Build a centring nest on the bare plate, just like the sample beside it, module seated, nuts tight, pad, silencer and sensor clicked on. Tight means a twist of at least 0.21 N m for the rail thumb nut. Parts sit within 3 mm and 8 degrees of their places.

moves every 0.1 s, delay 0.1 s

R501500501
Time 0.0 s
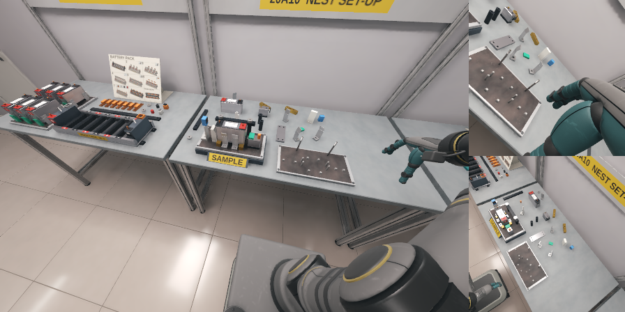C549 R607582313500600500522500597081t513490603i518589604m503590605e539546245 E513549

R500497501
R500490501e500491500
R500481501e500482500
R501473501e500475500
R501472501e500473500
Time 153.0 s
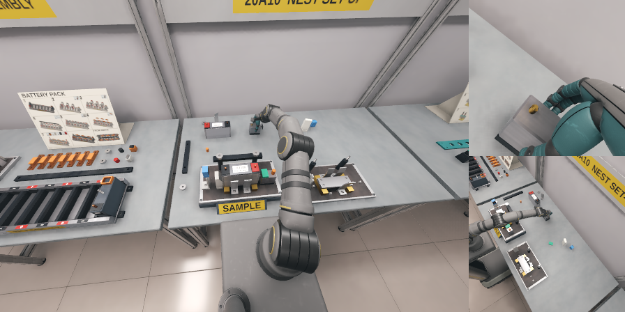C553 R531660427483598499495500600046t513510605i518568605m503569605e547591326 E494553

Rt500505500i500495500m500495500
Rt500504500i500495500m500495500
Rt500504500i500495500m500495500
Rt500499500i500501500m500495500
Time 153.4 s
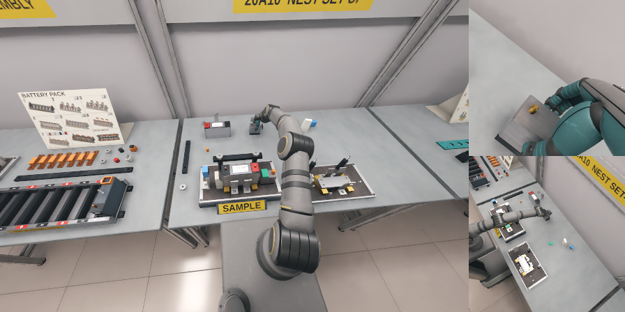C553 R531660427483598499495500600038t513513605i518564605m503563606e547591326 E494553

R500500499t500509499i499495499m500497499
Rt501520496i499488498m500495498
Rt502528492i499483496m500492497
R502495499500501500500
R505487497500503500500t502527492i500482495m501489497
R510481492500508500500i500481495
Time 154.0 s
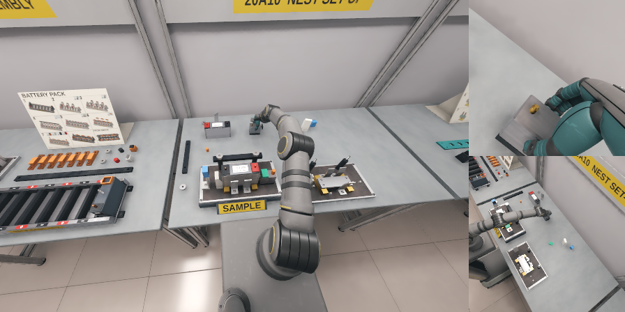C553 R532659426483598499495500600034t513516604i517563605m503563605e547590326 E494553

R517479486500513500500
R523482481500518500500
R528485477500521500500
R531487475500523500500
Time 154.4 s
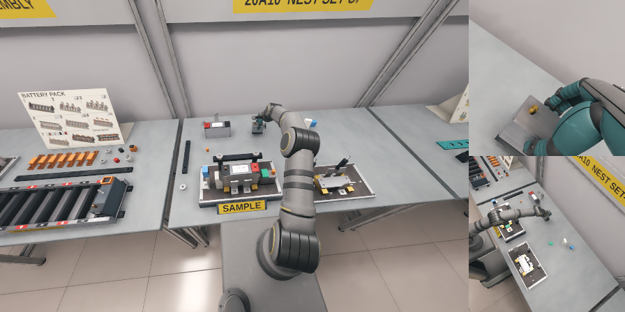C553 R537654422483598502510500599034t512516605i518562605m504563605e546578321 E494553

R532487475500524500500
R533487475500525500500
R532487475500525499500
R532487474500525499500
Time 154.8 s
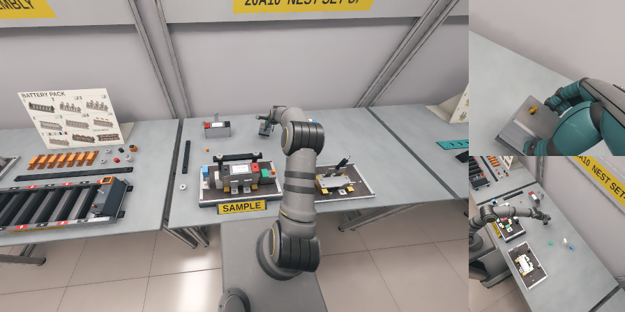C553 R547650414483598507537500593034t512516605i518562605m504563605e540569315 E494553

R532487474500525499500
R532488474500525500500t504527491i499482495
R532488475500524500500
R532488475499524500500e485491490
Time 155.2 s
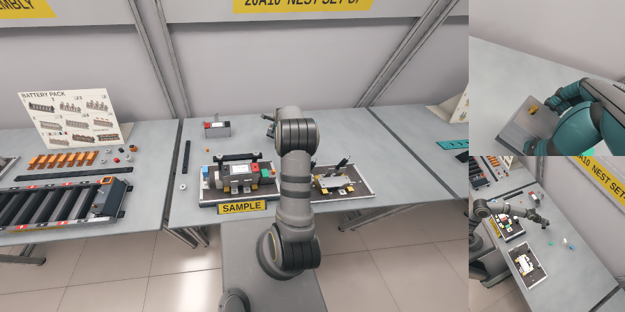C553 R558647406486598511562500579034t513516604i518562605m504563605e533564310 E494553

R531488475499524500500e486493491
R531488475499525499500e487495492
R531489475500525499500e487496494
R531488475500525499500
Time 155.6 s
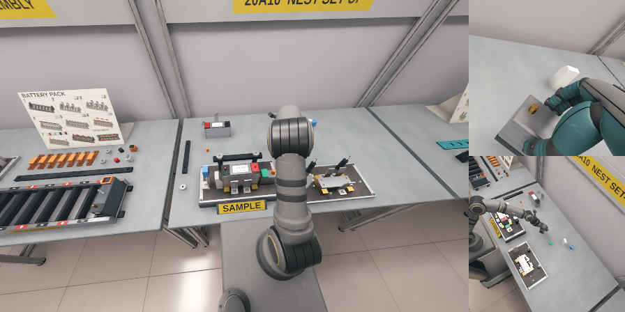C553 R568643398489598514581500559034t513516604i518562605m504563605e529562308 E494553

R531488475500524500500
R531488475500524500500
R532489475499524500500
R532489475499525499500
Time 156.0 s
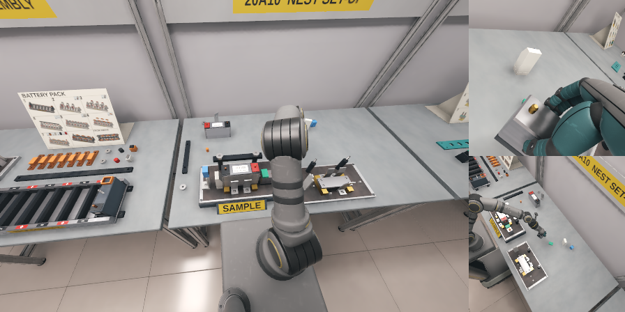C553 R579640390494598517594500534034t513516604i518562605m504563605e526561306 E494553

R531489476499525499500
R531488476500525500500
R531488475500524500500
R531489475500524500500
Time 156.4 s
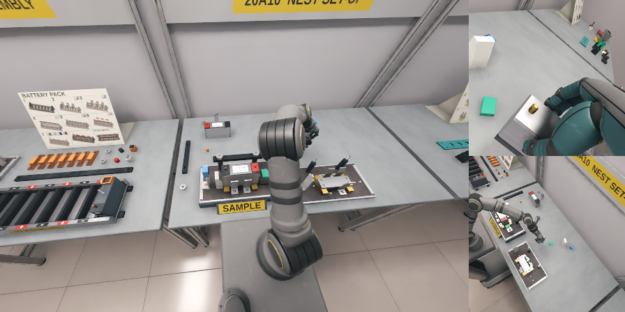C553 R589637382499598518600500506034t513516604i518562605m504563605e526561307 E494553

R531489475500524500500
R531489476500524500500
R531489475500525500500
R531488475499525500500
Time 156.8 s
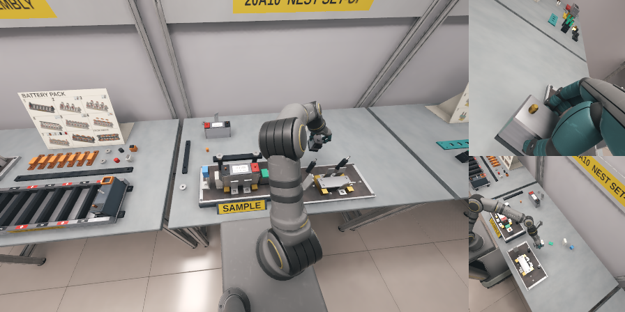C553 R599633373503598518598501479034t513516604i518562605m504563605e527563309 E494553

R532488475499525500500
R531488476500524500500
R531489476500524499500
R531489476500524499500
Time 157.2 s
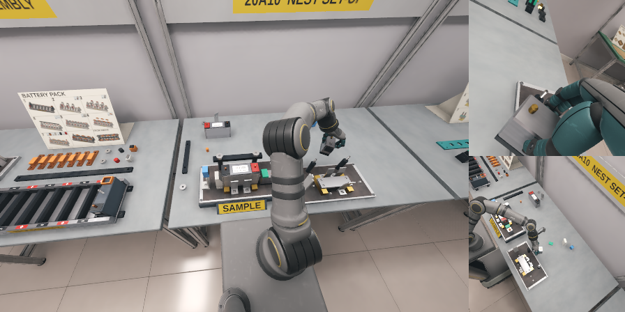C553 R610630365508598516588500452034t513516604i518562605m504563605e531565312 E494553

R531490475499524500500
R531492475500524500500
R532494475500524500500
R532496475500525500500
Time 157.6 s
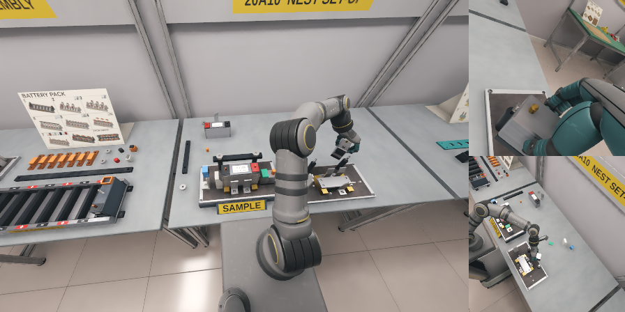C553 R620627357512598513572500430034t513516604i518562605m504563605e538569316 E494553

R531498476500525500500
R531500476500524500500
R531501476500524500500
R531505475500524500500
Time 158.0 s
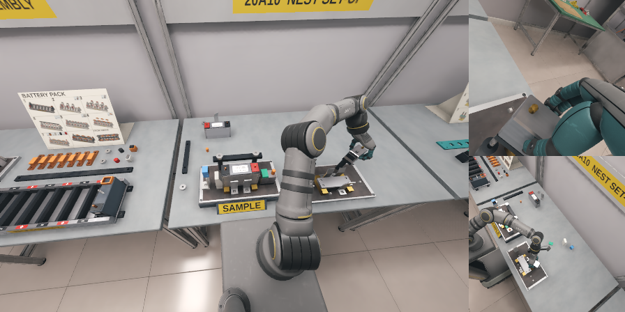C553 R631627349515598509549500413034t514516604i518562605m504563605e548575319 E494553

R531510475500524500500
R529521477500523500500
R526533480500520500500
R521540484500516500500
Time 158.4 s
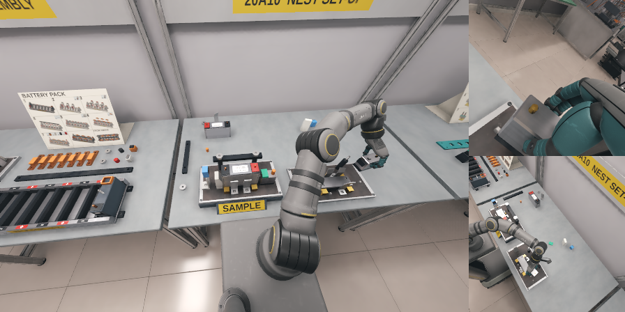C553 R641632341517598504524500403034t514516604i518562605m504563605e561584319 E494553

R515538488500512500500
R509528492
R504516496
hold
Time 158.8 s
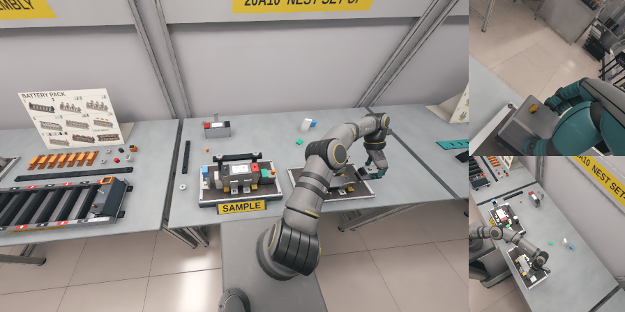C553 R646644337517599502511500401034t514516604i518562605m504563605e567591319 E494553

R500500500500501500500
hold
hold
hold
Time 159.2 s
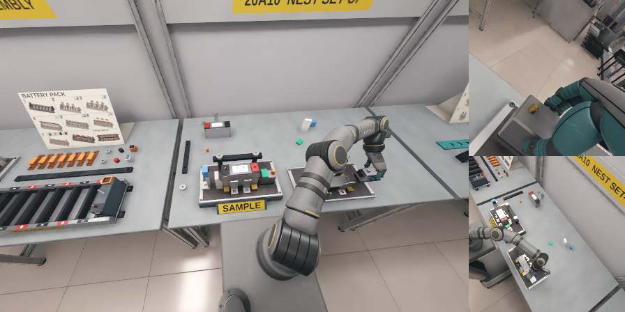C553 R646645337517599502510500400034t514516604i518562605m504563605e568592319 E494553

R497498500500499500500
R496499500499499500500
R496501500
R498505500
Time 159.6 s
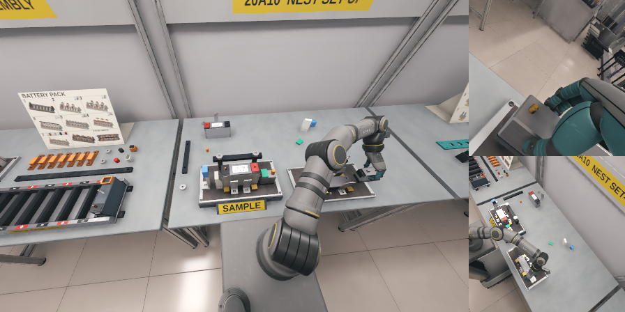C553 R645645337517599501511499401034t514516604i518562605m504563605e567591319 E494553

R499510500
R499514500
R499513500
R499511500
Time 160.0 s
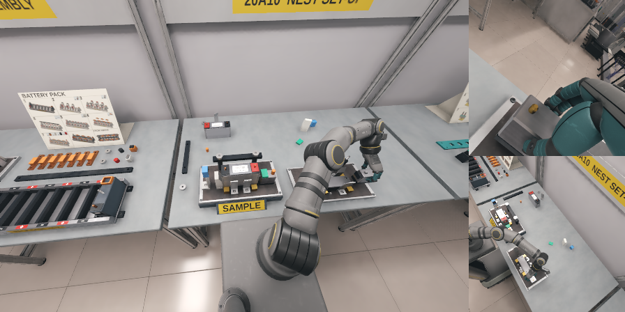C553 R645649337517599501511499401034t514516604i518562605m504563605e567593320 E494553

R499508500
R499507499
R499506499
R499506500
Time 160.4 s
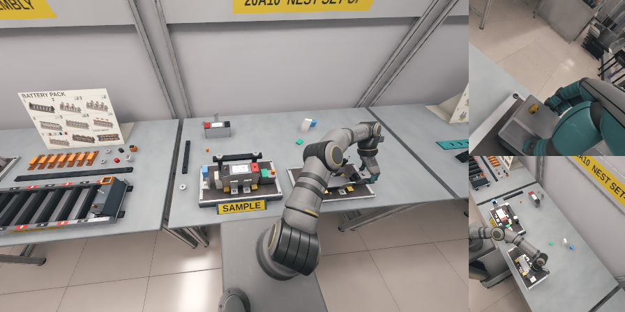C553 R645652337517599501511499401034t514516604i518562605m504563605e567594320 E494553

R499505500t502527492m499490497
R499505500
R500507500
R500508500
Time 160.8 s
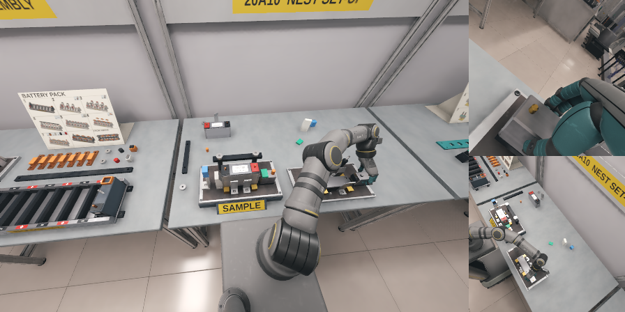C553 R645655337517599501511499401034t513516604i518562605m503562605e567595321 E494553

R500506500
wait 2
R499502500t501521495i499487497m501493498
Rt500507499i500495499m500498499
Rt500499500i500501500m500501500
Rt500499500i500501500
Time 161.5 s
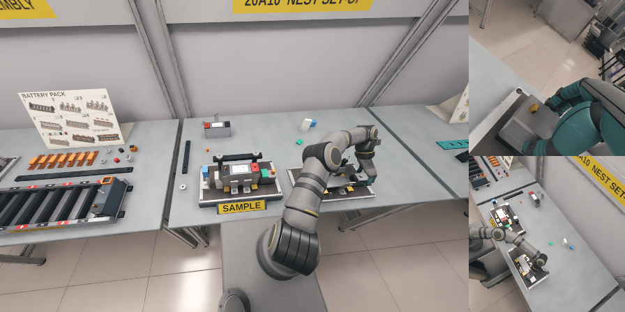C553 R645656337517598501511499401036t514514604i518563605m503563605e567596321 E494553

Rt500499500i500502500m500502500
Rt500498500i500502500m500503500
Rt500494500i500506500m500506500
R500500500t500491500i500509500m500508500
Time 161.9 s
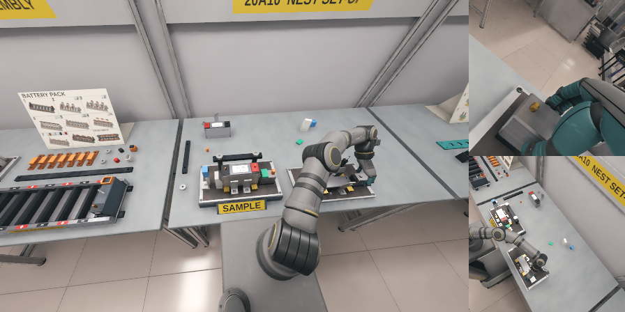C553 R645656337517599501511499401042t513511604i518566605m503567605e567596321 E494553

Rt499494500i500507500
Ri500503500
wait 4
Rt500501500
R499500500
hold
hold
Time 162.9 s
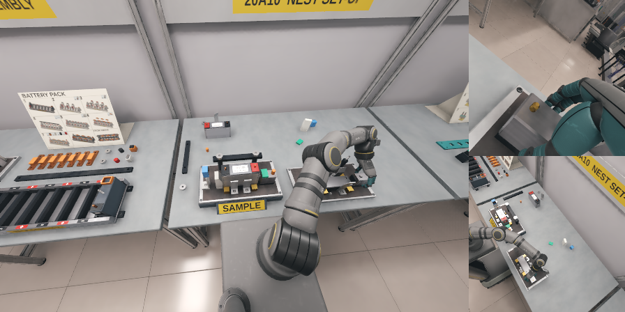C553 R645657337517599501511499401054t513506604i518572605m503573605e567596321 E494553

hold
R500489500t500502500i500498500m501498500
R500477500t500506500i500496500
R499461501500499500500t500502500i500498500
R497452504500497500500m500499500
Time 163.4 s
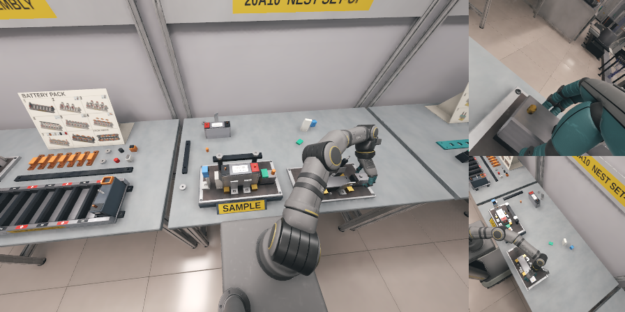C553 R645653337517599501511499401049t513509604i518570605m504571605e566593320 E494553

R492456511500490501500i500501500
R487466518500484501500
R483479523499478502500t500499500
R482487526499476502500
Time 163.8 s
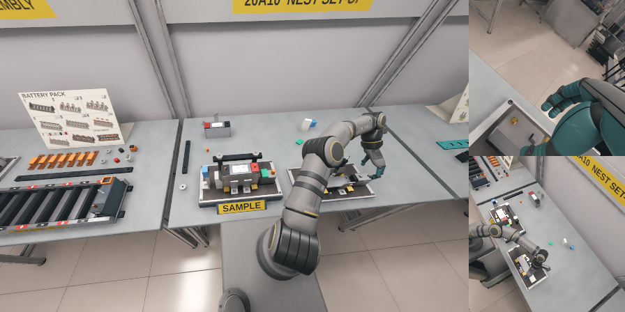C553 R642639341516599503522500403049t513509604i518570605m504571605e561586320 E494553

R481493526499475502500
R481496527499475501500
R481498527499475501500
R481499527499475501500
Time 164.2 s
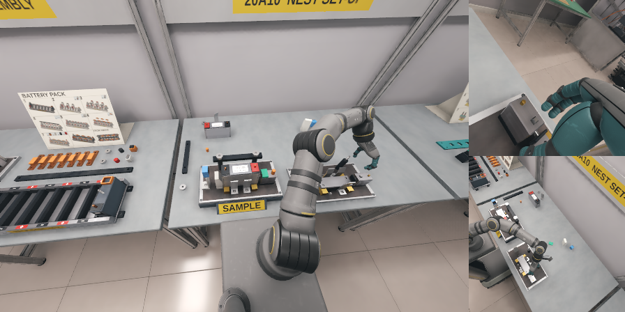C553 R636637350513599506549499413050t513508604i518570605m504571605e552581321 E494553

R481499527499476502500
R481499527499476502500
R481499527499475502500
R481500527499475501500
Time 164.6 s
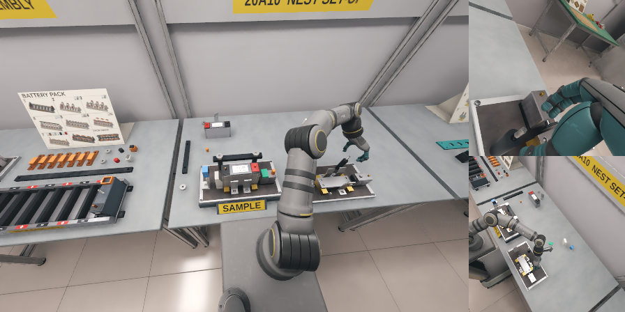C553 R630637358509599508571499430050t513508604i518570605m504571605e546577320 E494553

R481501527499475501500
R481503528499475501500
R481507527498476501500
R481512527498475501500
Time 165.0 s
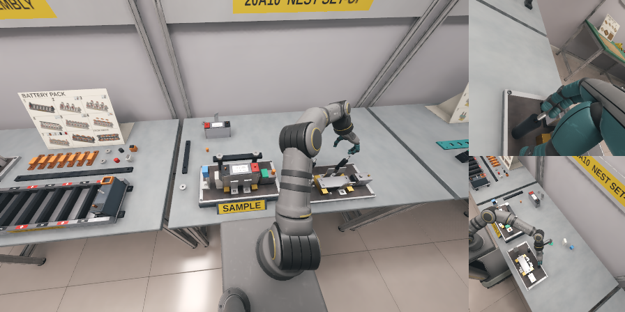C553 R623637368505600508588499453050t513508604i518570605m504571605e542574319 E494553

R481516527498475501500
R481517527499475501500
R481518527499475500500
R481518527499476500500
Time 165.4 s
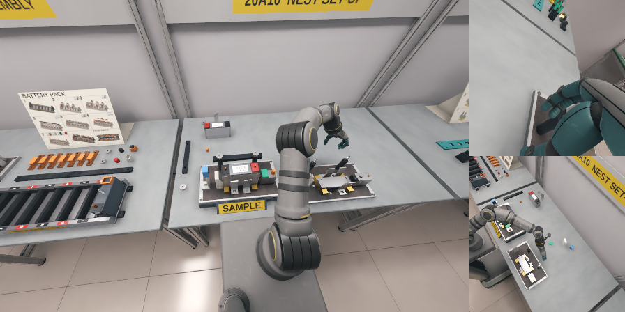C553 R617642376502600507598500480050t513508604i518570605m504571605e540574319 E494553

R481518528498476500500
R481519527498475500500
R482518527498475500500
R482518527499475500500
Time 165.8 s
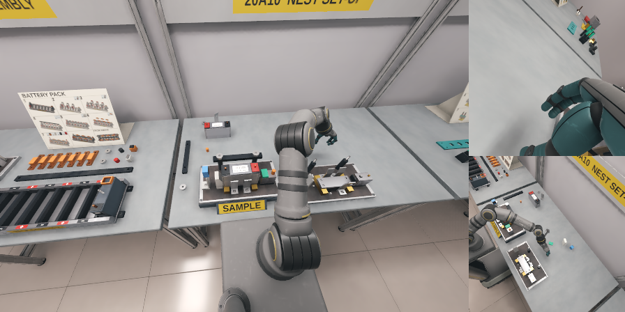C553 R610648385500600505600499508050t513508604i518570605m504571605e540575320 E494553

R481518527499475500500
R481518528499475500500
R481518528498475500500
R481518527498476499500
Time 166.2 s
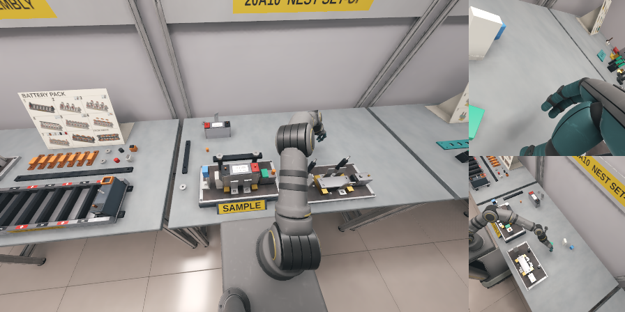C553 R604655394499600503593500536050t513508604i518570605m504571605e542578321 E494553

R482518526499477499500
R483517524499478499500
R486515520500482500500
R489512515500486500500
